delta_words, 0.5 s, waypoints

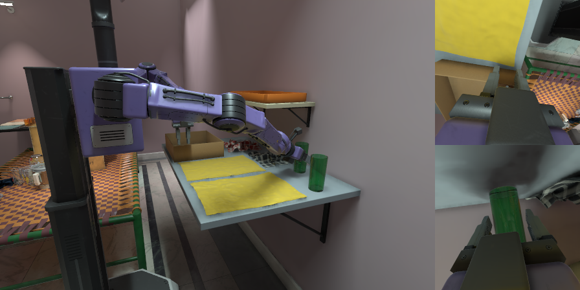R 374 333 987, 69 50 52, -60 0 80, 76. L -165 273 1080, 1 100 0, -95 0 -32, 35. Base. Camera 1191, 0 26 97, 100 1 0

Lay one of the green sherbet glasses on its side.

R right 0 close 12 B500500500
